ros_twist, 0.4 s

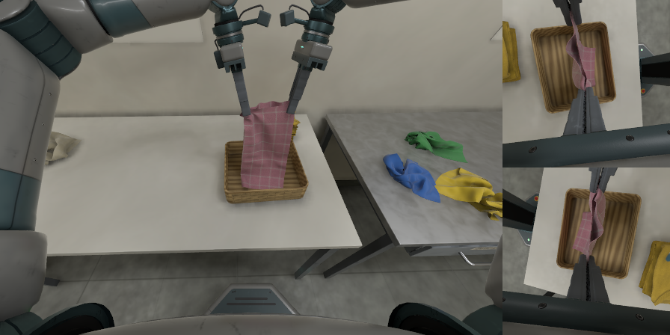R 609 -120 299, -19 20 -96, 98 9 -17, 2. L 598 15 301, -15 -19 -97, -98 -6 17, 2. Base. Head 0 49. Camera 135 -1 575, 66 0 -75, 0 -100 0

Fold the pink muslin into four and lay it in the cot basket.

right_twist: {linear: {x: 0.105, y: 0.008, z: -0.067}, angular: {x: 0.01, y: 0.04, z: 0.01}}
right_gripper: {position: 0.006}
left_twist: {linear: {x: 0.105, y: 0.008, z: -0.067}, angular: {x: -0.01, y: 0.05, z: -0.02}}
left_gripper: {position: 0.000}
cmd_vel: {linear: {x: 0.000, y: 0.000}, angular: {z: 0.000}}
head: {pan: 0.00, tilt: 0.00}
